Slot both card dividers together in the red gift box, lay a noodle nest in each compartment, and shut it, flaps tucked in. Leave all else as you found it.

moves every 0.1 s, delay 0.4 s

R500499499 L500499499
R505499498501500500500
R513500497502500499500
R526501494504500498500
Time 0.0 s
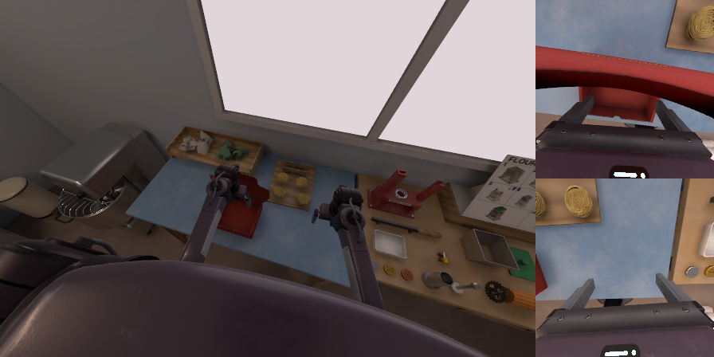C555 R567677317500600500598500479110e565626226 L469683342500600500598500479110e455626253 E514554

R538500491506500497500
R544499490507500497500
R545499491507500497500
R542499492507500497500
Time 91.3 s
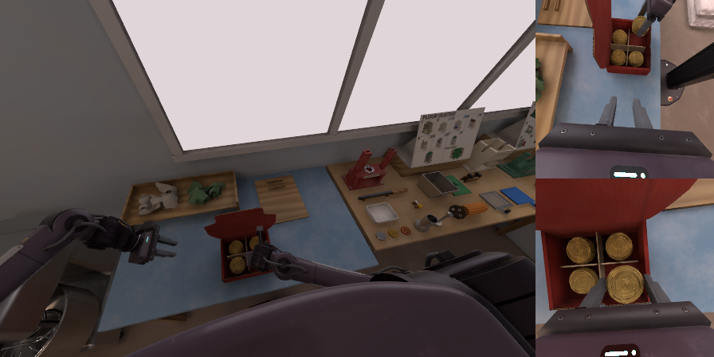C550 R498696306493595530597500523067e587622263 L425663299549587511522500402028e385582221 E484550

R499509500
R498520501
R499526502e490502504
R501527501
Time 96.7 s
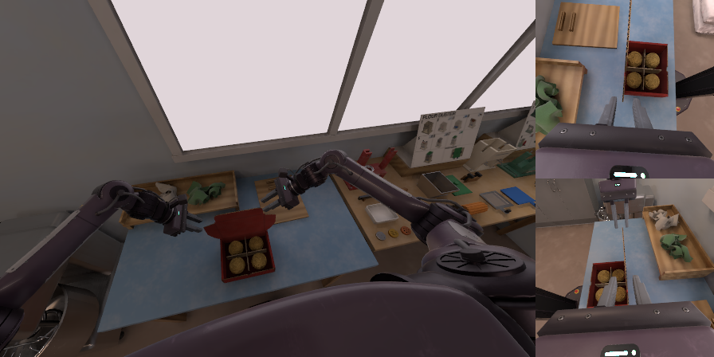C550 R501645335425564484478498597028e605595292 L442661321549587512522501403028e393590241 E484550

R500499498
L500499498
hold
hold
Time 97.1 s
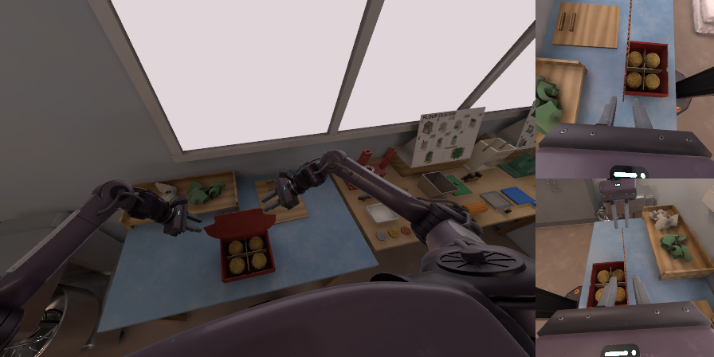C550 R501645334425564484478499597028e605595292 L442661321549586512522501403028e393590241 E484550

R493505497 L504506500
R486511496 L508514501
R482515495500499499500 L510519501
R480517495 L511520501
R482514495 L510516501500499500500
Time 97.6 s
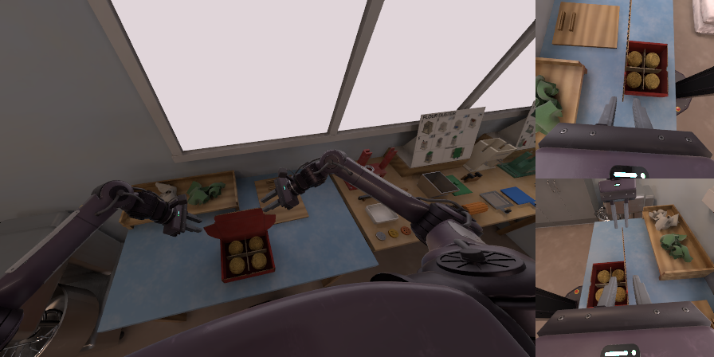C550 R501645334425564484478498597028e605595292 L442661321549586512522501403028e393590240 E484550

R487509496500500500472 L507510500500499500472
R493506498 L504506499
R497504498 L503503499
R499501498 L502501499
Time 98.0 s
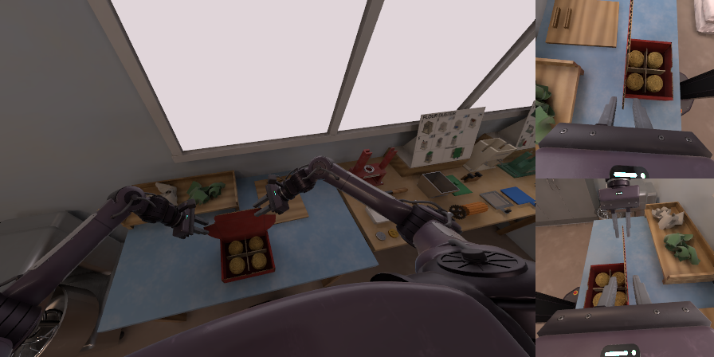C550 R492652332425564483476499597028e599599293 L447669322549586512522501403028e396594242 E484550

hold
hold
hold
hold
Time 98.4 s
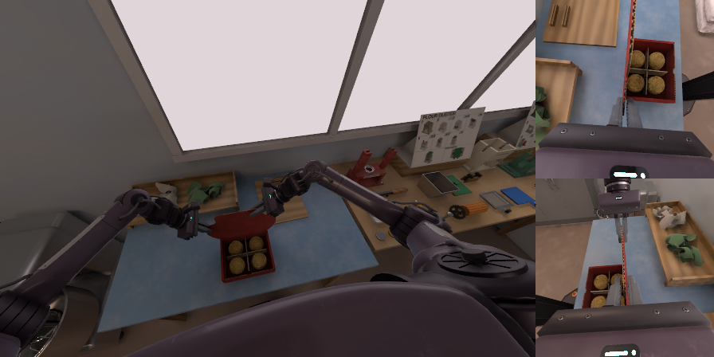C550 R489655332425564483477499597004e596601294 L448672322549586512523501403003e398595243 E484550

R500499499501500500500
R500500498506500501500
R500500498511500502500
R500501497514500503500
R500501496516500503500
R500501496517501503500 L501500499
R500501496518501504500
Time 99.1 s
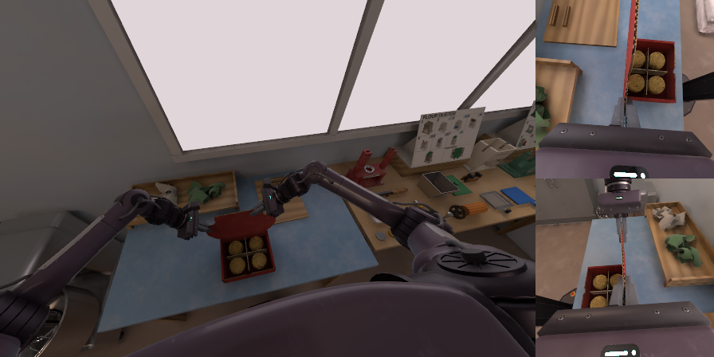C550 R489655332425564485477495597002e597602293 L448672322549586512523501403002e398595243 E484550

R500501497518500503500
R499501498518500503500
R499502498518500504500
R499502497519501504500
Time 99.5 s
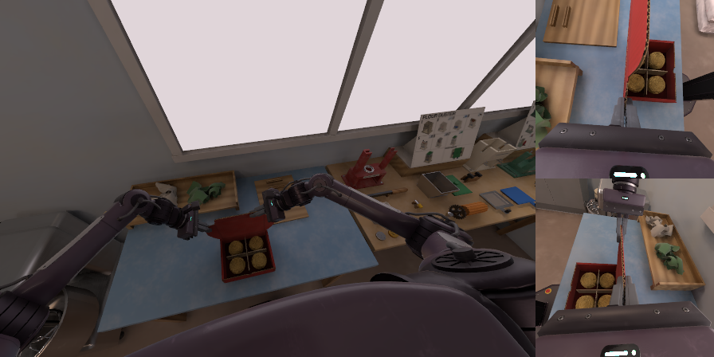C550 R490655330422562499477473593002e604602286 L448672322549587513523501403002e398595243 E484550

R499502497519501504500
R499502498518501504500
R499503498518500503500
R499503498518500503500
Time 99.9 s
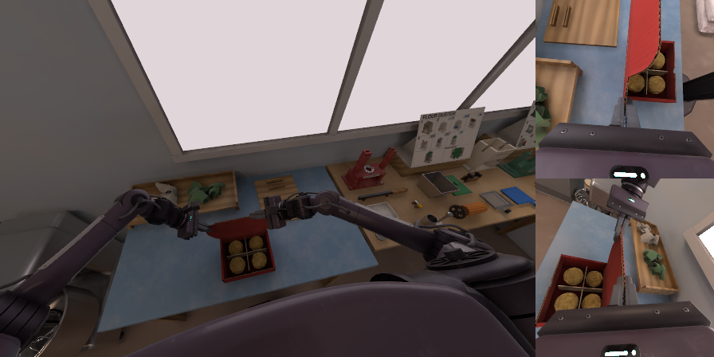C550 R490655329418555514480448583002e609601279 L448672323548587513523501403002e398595243 E484550

R499503498518501504500
R499503498518501504500
R499503499518501503500
R499503499518501503500
